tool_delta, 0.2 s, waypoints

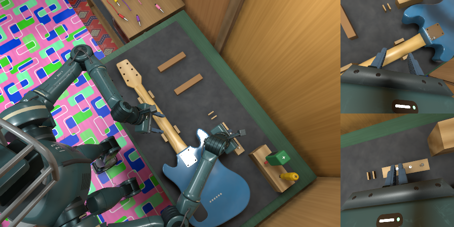R 257 1038 164, 47 82 33, 57 0 -82, 8. L -41 1006 201, 64 77 -5, -7 -1 -100, 56. Base. Camera 1128, 0 97 24, 100 0 0

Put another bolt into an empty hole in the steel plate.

R508500466500500500498 L500500500 B500500500
